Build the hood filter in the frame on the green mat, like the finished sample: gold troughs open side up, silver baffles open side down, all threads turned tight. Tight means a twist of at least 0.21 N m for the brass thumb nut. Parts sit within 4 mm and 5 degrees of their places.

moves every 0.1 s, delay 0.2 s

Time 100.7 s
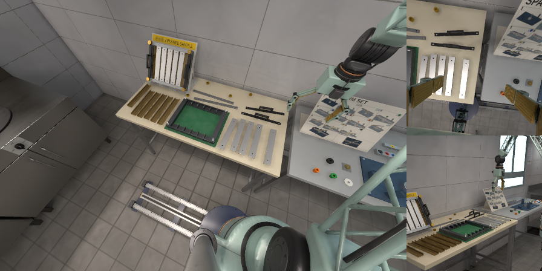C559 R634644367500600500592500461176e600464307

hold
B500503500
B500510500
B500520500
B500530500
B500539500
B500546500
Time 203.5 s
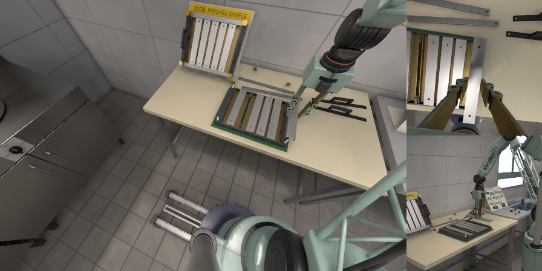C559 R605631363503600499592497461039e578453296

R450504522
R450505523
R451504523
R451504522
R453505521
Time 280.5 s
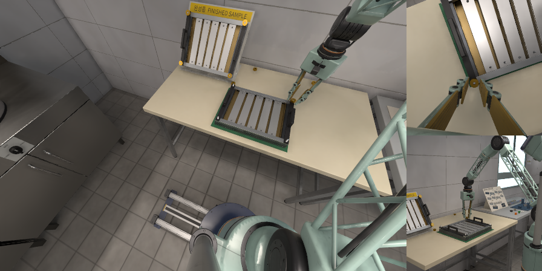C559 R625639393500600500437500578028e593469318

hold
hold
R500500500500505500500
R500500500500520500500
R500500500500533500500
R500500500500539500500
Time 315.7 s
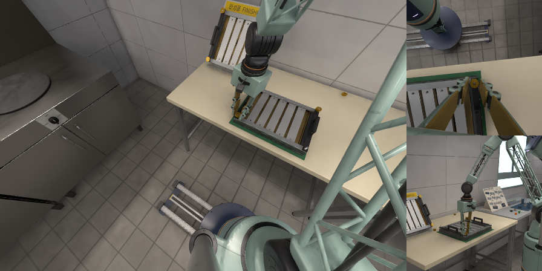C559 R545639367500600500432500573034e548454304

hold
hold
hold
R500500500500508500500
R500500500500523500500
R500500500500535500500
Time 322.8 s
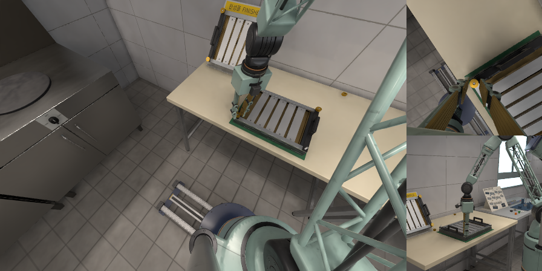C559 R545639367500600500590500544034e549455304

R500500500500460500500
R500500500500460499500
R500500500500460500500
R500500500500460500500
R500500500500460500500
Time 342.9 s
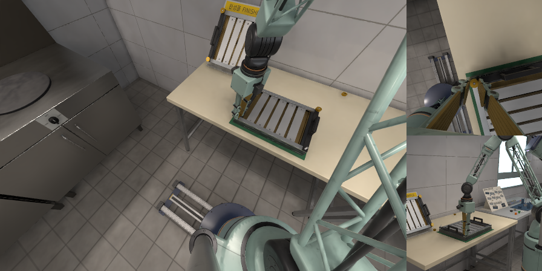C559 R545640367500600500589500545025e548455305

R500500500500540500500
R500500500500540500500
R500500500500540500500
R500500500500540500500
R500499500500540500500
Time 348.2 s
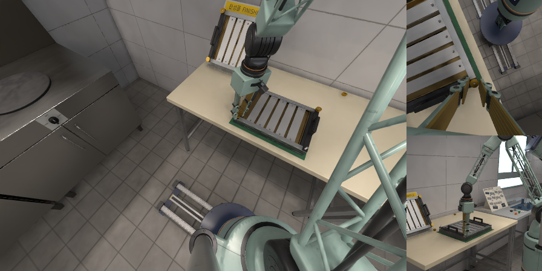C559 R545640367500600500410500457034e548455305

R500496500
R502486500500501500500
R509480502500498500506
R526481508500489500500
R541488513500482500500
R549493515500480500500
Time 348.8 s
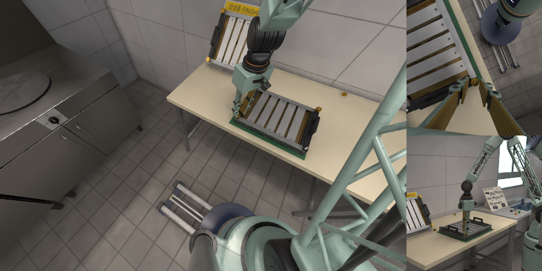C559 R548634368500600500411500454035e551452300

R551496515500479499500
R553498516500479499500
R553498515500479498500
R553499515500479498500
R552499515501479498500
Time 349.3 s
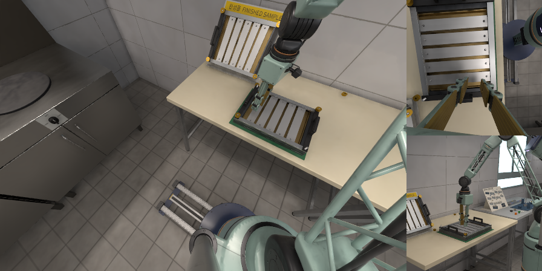C559 R574630376498600500435499424040e566454303

R552499516501479498500
R552499516501478497500
R553500516501479497500
R553501515500479498500
R552502516500479498500
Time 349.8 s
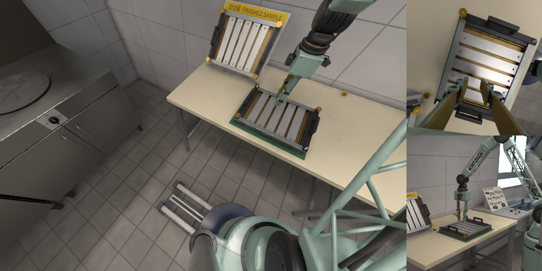C559 R602629384498600500471499404040e581459308

R552502516501479498500
R552502515501479498500
R553503515501479498500
R552504516501479497500
R552504516501478497500
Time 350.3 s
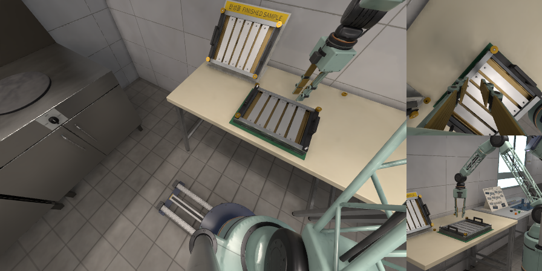C559 R630630392498600499510499400040e596467314

R552504516501478498500
R553505515501479498500
R552505516501479498500
R552506516501479498500
R552507515501479498500
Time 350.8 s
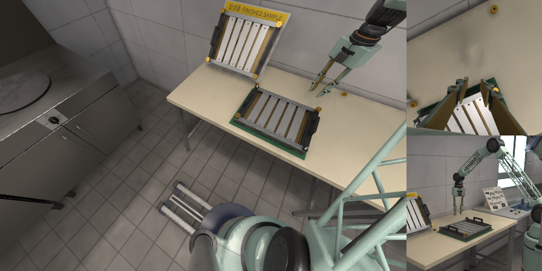C559 R658631400498600499548500412040e612479320

R552507516502479498500
R552507516502479498500
R552508516501479498500
R552509516501479498500
R552509516501479498500
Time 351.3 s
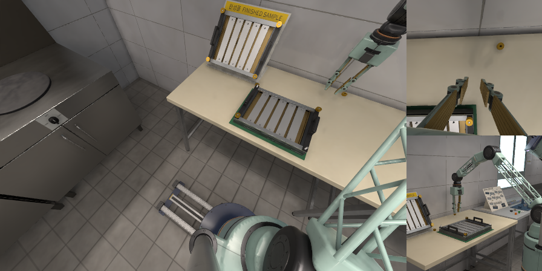C559 R686634409498600499579501438040e628495327

R551509515502480498500
R546510515502481498500
R540510512502484498500
R531511510501488498500
R520512506501492497500
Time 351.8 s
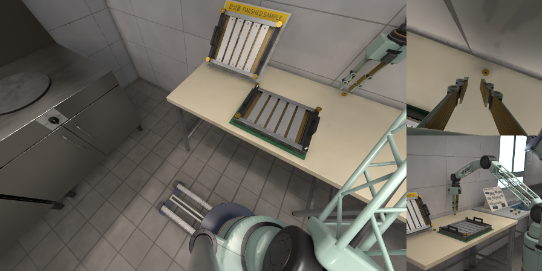C559 R712638416498600499596502472040e644515332

R511512504501496497500
R501499500498500501500
R502503501
hold
hold
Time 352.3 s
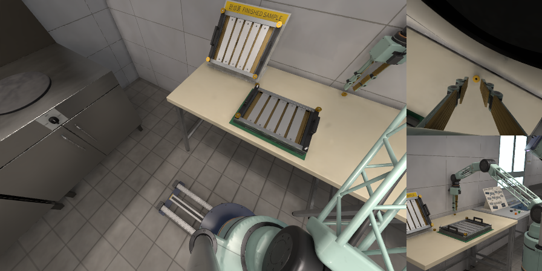C559 R718641418499600499598501479040e646519333

hold
R500507497507500498500
R501513495514500497500
R501513491517500496500
R501514493516500496500
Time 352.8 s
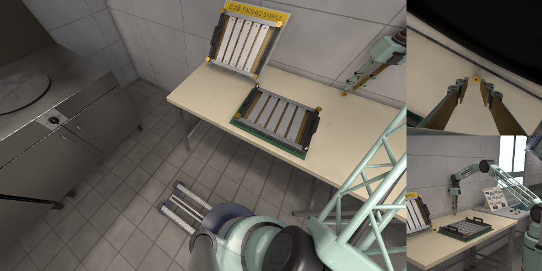C559 R718642417500600505598501479040e645512329

R501514496510500498500
R502515501
R501514503501500500500
R500508502
R500503501
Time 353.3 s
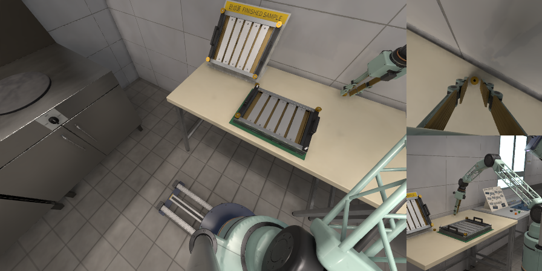C559 R719651416504597523598501480040e646507323

R500503501
hold
R500501500500500500476
hold
hold
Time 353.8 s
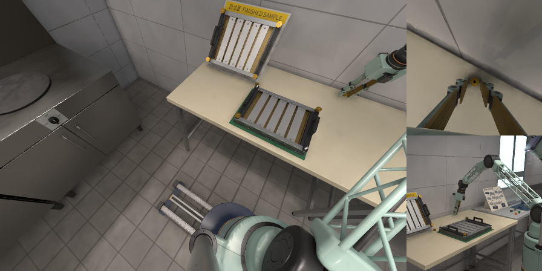C559 R719652416505597524598500480040e646507324

hold
hold
hold
R494491495500497500500
R487483489500492500500
R477480478500484500500
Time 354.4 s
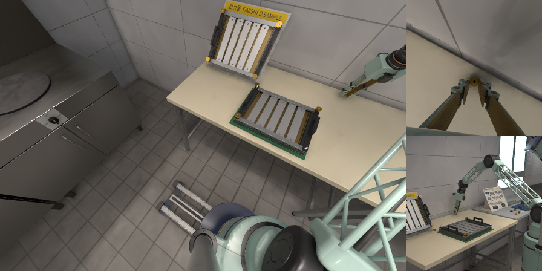C559 R718652416504597523598500480027e646506323

R468485469499477501500
R462486464499474502500
R461485463499473502500
R460487463498472502500
R460488463497472503500
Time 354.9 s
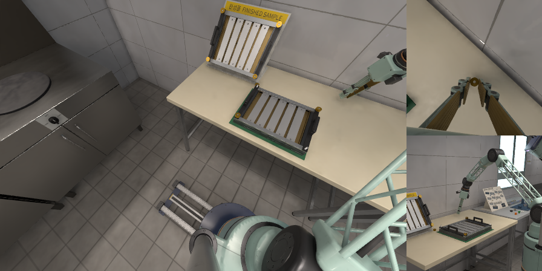C559 R703643402498597525599498516027e638488312

R460488463497472503500
R460489463497472502500
R459488463498471502500
R460488463498471502500
R460488463497472502500
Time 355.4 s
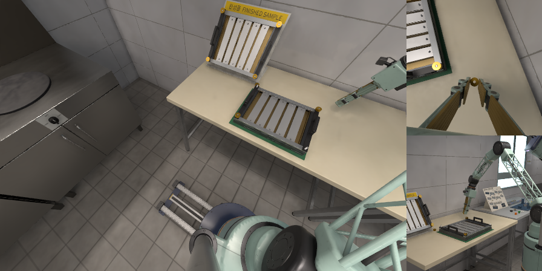C559 R682637382487597520578498563027e629475301

R460488462497472502500
R460488463497472502500
R460489463497471502500
R460491463497471502500
R460493462498472502500
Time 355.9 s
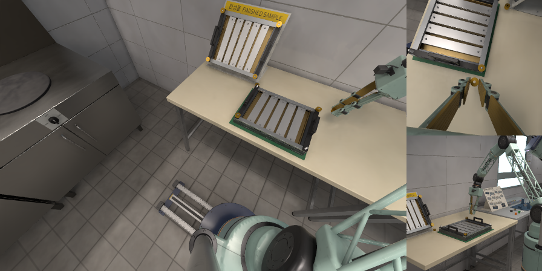C559 R660630362480597510536498593027e618464292

R460495462498472502500
R459498461498471501500
R459500462497471501500
R460500462497471501500
R461503463497472502500
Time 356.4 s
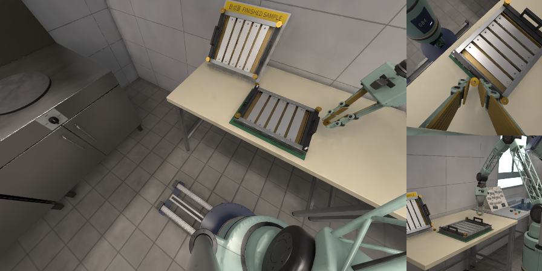C559 R639628341478598498484498599027e605455285

R462506464498473501500
R467509469498477501500
R473509474498481501500
R483511484498487501500
R491511491499493501500
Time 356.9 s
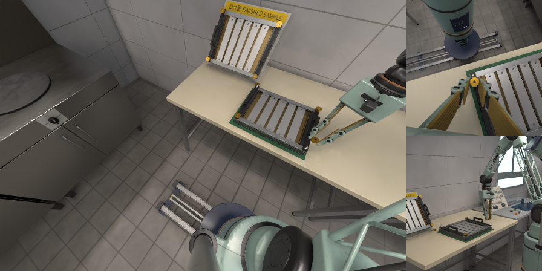C559 R619631323483598487440500580027e594450281

R496508496
hold
hold
hold
R500501501
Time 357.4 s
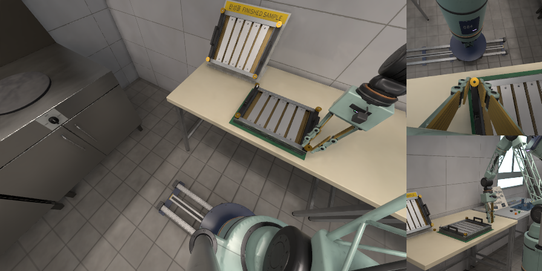C559 R615634319483597484433501574027e595451283

R502501502
R503501503
R504501503
R504502504
R504502504
R504501504
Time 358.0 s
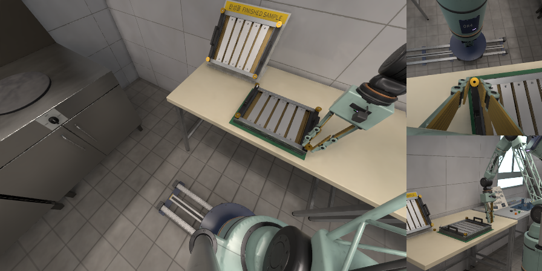C559 R617635320483597484433501574027e596452285

R504501503
R503502503
R501504501
R500505500
R500505500
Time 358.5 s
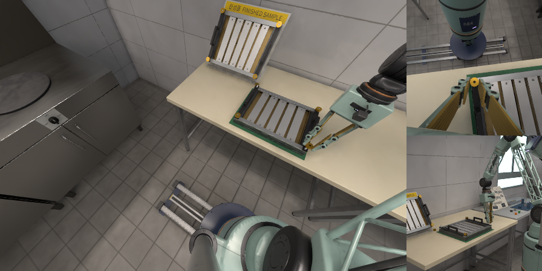C559 R618636322483597484433501574027e598453287

R500505501
R500505500
R500504500
hold
R500500500
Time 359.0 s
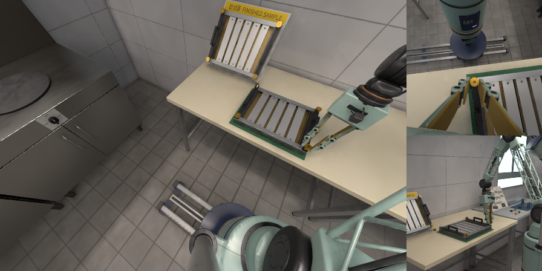C559 R618639322483597484433500574027e599454288

hold
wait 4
R500500501500500500511
hold
hold
hold
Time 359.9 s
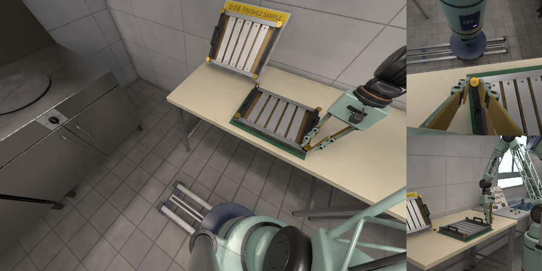C559 R618639322483597484433501574027e599454288

hold
hold
R499500499501500499500
R498500498506500494500
R497500497510500490500
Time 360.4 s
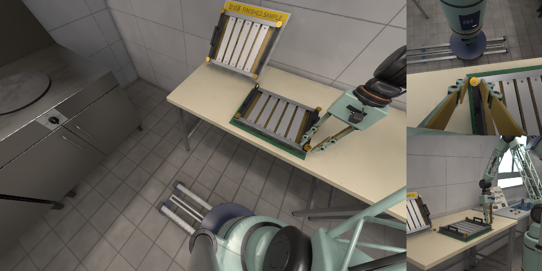C559 R618639322483597484433501574038e598454288

R496499496511500488500
R497499497509506489500
R498498498505522494500
R500499500502535498478
R501500501500527500500
